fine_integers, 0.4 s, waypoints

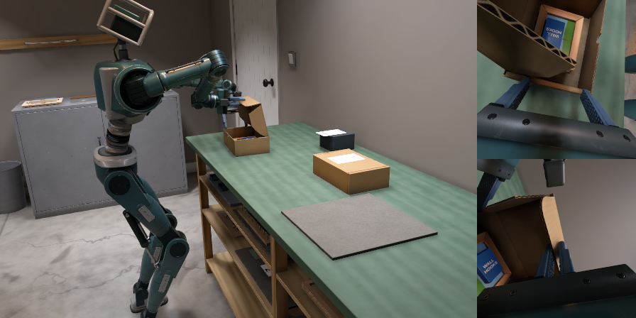R 529 -27 218, 99 -10 -12, 12 -2 99, 10. L 529 79 85, -5 -51 -86, -100 9 1, 93. Base. Camera -141 -1844 560, 32 90 -30, 94 -35 -5
52914,-2718,21752,13501,12126,10834,1025,52933,7886,8460,18208,-19838,4966,9295,0,0,0

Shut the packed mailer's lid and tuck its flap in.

47542,-2223,15733,16314,14595,8859,3125,52842,7776,7259,18291,-20014,4992,9374,-1,7,1
